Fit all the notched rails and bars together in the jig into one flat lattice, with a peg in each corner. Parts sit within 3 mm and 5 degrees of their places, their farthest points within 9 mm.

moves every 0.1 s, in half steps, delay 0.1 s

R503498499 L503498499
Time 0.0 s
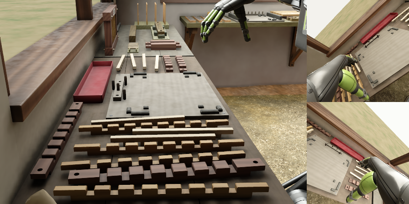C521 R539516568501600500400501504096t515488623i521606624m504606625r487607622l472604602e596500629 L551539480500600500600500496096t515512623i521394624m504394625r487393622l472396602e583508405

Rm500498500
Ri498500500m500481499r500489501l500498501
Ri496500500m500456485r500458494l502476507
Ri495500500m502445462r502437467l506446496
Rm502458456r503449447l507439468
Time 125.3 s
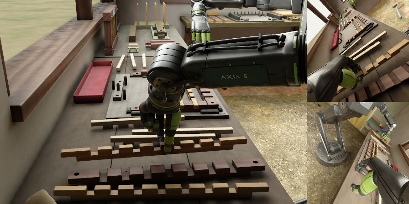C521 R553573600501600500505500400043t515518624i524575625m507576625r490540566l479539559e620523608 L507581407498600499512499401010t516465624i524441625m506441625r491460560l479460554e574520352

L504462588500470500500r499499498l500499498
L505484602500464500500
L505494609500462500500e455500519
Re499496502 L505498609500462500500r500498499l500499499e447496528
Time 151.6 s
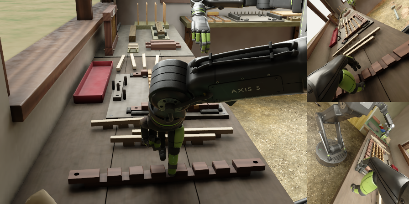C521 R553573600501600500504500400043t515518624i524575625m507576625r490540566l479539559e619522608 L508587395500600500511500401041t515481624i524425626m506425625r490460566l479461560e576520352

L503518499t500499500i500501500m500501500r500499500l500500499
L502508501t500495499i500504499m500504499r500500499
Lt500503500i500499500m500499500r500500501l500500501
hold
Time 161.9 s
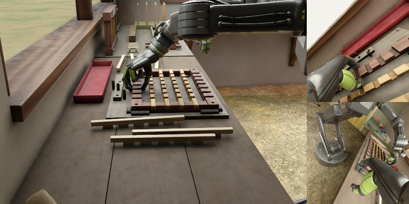C521 R553573600501600500504500400043t515518624i524575625m507576625r490540566l479539559e620522608 L488590522497600500600503506028t515471624i524428626m506428626r490457556l478458551e527524449

L501496498
L499488497i499499500
L499478497t500502500i499500500r500500501
L500460496t500503500i500502499m500503499r500501502l500500503
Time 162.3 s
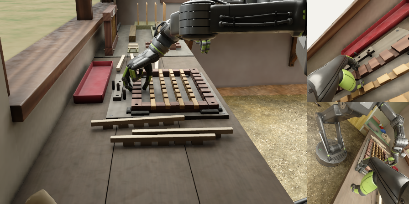C521 R553573600501600500505500400043t515518624i524575625m507576625r490540566l479539559e620522608 L488589522498600500600502506033t515473624i524426626m506425626r490457556l478458551e527524449

L502444497t500504500r500502506l501502505
Re496500500 L501438498t500503501i501502500r500501504l500501503e500464500
L501440498i500501500r500501506l501502505
L502454497i500501500r500501505
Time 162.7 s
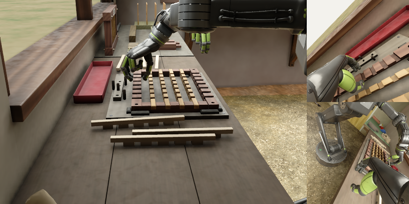C521 R553573600501600500505500400043t515518624i524575625m507576625r490540566l479539559e620522608 L488579522498600500600502506034t515477624i524428625m506428625r490459560l478460555e527518448

L502470497
Ll500500502
L499494497r500500501
hold
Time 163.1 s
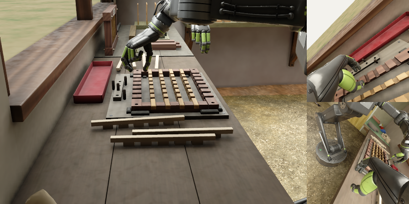C521 R553573600501600500504500400043t515518624i524575625m507576625r490540566l479539559e620522608 L488572522498600500600502506034t515478624i524429625m506428625r490460565l479461559e526515447

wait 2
Lt500504501i499495502m500504498
Lt500514502i497484502m499517487
Lt500526500i494474500m499524471
Lt500529498i493473497m500523456
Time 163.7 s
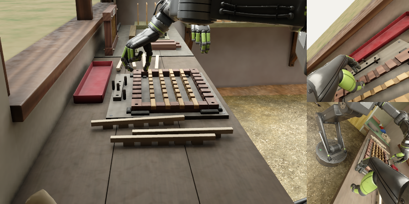C521 R553573600501600500505500400043t515518624i524575625m507576625r490540566l479539559e620522608 L487572522498600500600502506039t514482626i523422627m506435621r490460566l478461560e526515447

Lt501522497i495482496m501512467
hold
Li499498499m501501494
Lm500499496
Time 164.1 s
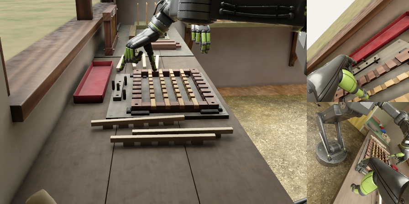C521 R553573600501600500504500400043t515518624i524575625m507576625r490540566l479539559e620522608 L487572522498600500600502506069t515511623i516398625m506457579r490460566l478461560e526515447

hold
Lt500485501i500511500
L500498493500502500500t499483502i499512501m500500499
L497498486500504500500t500485501i500511500
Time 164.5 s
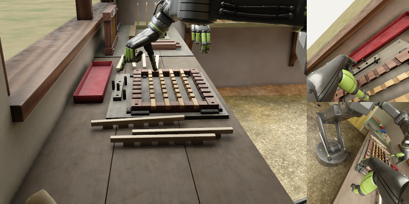C521 R553573600501600500504500400043t515518624i524575625m507576625r490540566l479539559e620522608 L487572522498600500600502506067t515509624i515399625m506456575r490460566l478461560e526515447

L495498485500506500500t500489500i500510500
L493498481501508498500t500489500i500511500
L490500475501512498500t500488500i500511500
L487502468501514498500t500489500i500511500
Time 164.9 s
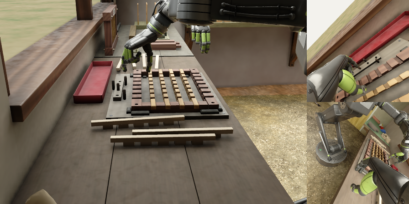C521 R553573600501600500504500400043t515518624i524575625m507576625r490540566l479539559e620522608 L486572520498600500600502502040t515491625i515416626m506456574r490460566l478461560e526515444

L487502468501514498500t500491500i500512500
L485502467501516498500t500492500i500512500
L485502464499516497500t500491500i500506500
L485502464499516497500t500498499i500505499e498494458
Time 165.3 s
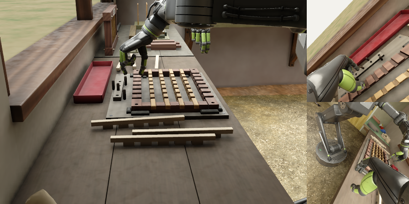C521 R553573600501600500505500400043t515518624i524575625m507576625r490540566l479539559e620522608 L483573513499600501600501491021t515479625i515430626m506456574r490460566l478461560e524515435

L485502467501516498500t501486496i502517495m500500498r500500498l501500498e498496461
L485502467500516500500t500497499i500504499m500500501r499500500l501500500
L489506469501514498500t501488497i502510497m500500498r500500499l500500499
L490506475501510498500t499504502i498492502m500500501r500500501l500500501
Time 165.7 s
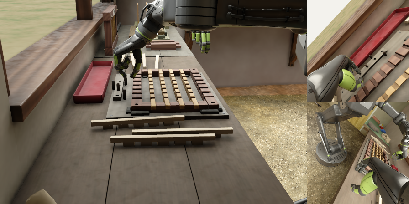C521 R553573600501600500505500400043t515518624i524575625m507576625r490540566l479539559e620522608 L480574506500600501598500479003t516468623i516443623m506457573r490460565l479461559e524515426

L493506481501508498500t500499500i500501500m500500499
L495506485500506500500t499506502i498492502m500500501
L496506488500506500500m500500501
L498506492
